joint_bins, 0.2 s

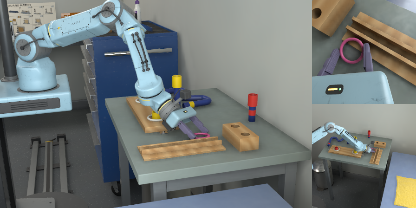R joints 37 68 -32 79 -25 -28 -123, 501 -629 21, 47 -68 -57, -77 -62 11, 62. Torso joints 505. Base. Camera 142 -1644 461, 23 92 -30, 97 -25 -3

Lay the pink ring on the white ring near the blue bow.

129 128 129 128 127 128 129 203 128 128 128 128
